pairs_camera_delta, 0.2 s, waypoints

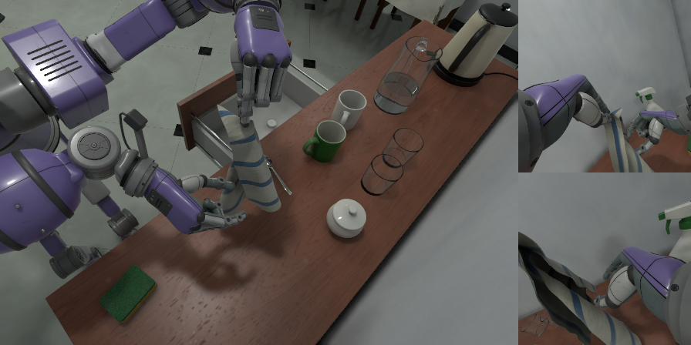R -43 48 517, 78 0 62, 37 81 -46, 26, tips 15 18 125, 16 75 126, 6 44 74, -10 40 66. L -18 -76 415, -13 88 45, -28 -47 84, 0, tips 15 -37 125, 17 -50 125, 7 -45 63, -10 -43 56. Camera 1545, 8 -52 -85

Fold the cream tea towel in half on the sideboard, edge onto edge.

R: position x=+0 y=+0 z=+0 grip=+1 thumb thumb_x=+0 thumb_y=+0 thumb_z=+0 index index_x=+0 index_y=+0 index_z=+0 middle middle_x=-1 middle_y=+0 middle_z=+0 ring ring_x=+0 ring_y=+0 ring_z=+0 | L: position x=+0 y=+0 z=+0 thumb thumb_x=+2 thumb_y=-13 thumb_z=-5 index index_x=+2 index_y=+11 index_z=-4 middle middle_x=+0 middle_y=+0 middle_z=+0 ring ring_x=+0 ring_y=+1 ring_z=+0
